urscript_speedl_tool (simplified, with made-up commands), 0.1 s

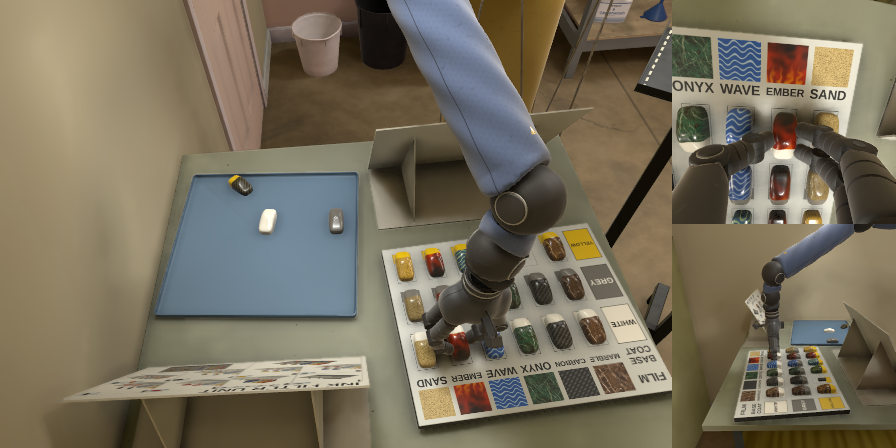R 168 833 384, -5 100 0, -99 -5 -12, 23, tips 0 -22 176, 15 23 177, -15 23 177. Base. Camera 886, -5 79 61, 100 6 0

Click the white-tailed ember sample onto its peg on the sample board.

speedl(in_tool([-0.002, -0.001, 0.039, 0.00, 0.00, 0.00]), a=5)
rq_move(242)
set_thumb([0.000, 0.000, 0.000])
set_index([0.000, 0.000, 0.000])
set_middle([0.000, 0.000, 0.000])
set_base([0.000, 0.000, 0.00])
